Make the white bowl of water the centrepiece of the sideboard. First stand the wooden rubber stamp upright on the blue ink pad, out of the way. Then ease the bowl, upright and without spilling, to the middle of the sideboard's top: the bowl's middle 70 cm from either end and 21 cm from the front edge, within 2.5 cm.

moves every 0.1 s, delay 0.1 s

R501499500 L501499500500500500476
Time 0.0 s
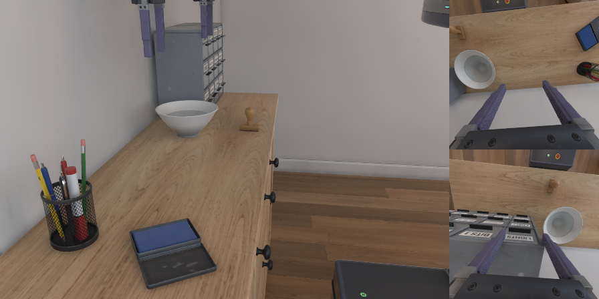C522 R487533582500600500484500401080e511470574 L461533479500600500484500401080e486470474

R503499500 L504499503501500501500
R506499500500501501500 L508499508501501503500
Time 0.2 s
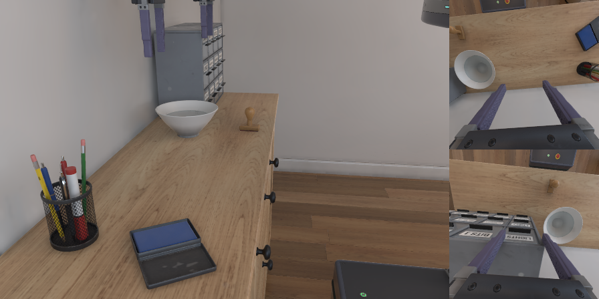C522 R487533582500600500484500401080e511470574 L461533479500600500484500401080e486470474

R513498502501502502500 L517498516503503506500
R521498505502504503500 L526497526505504509500
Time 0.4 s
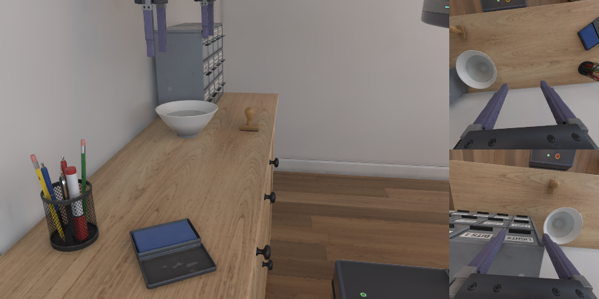C522 R488533582499600500483500401080e512470574 L462533481498600501483501401066e488470475

R528498510503505505500 L534496534506505511500
R532497515504507508500 L538494540506506513500
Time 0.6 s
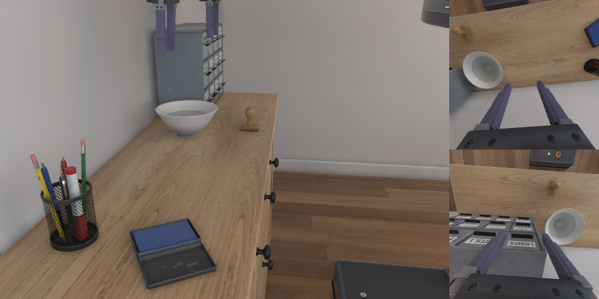C522 R492533583497600502480501402080e516470574 L468533487491599505480503402056e495470477

R532496519505507510500 L539492541507506514500
R529495521505508511500 L539491541507506514500
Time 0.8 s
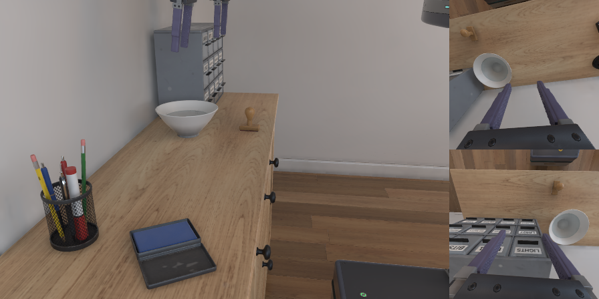C522 R498533586491600505475503403080e525470575 L475532495482598509475505403056e507470482

R524494522505507511500 L539489540506506514500
R521493523505507511500 L539488541506506514500
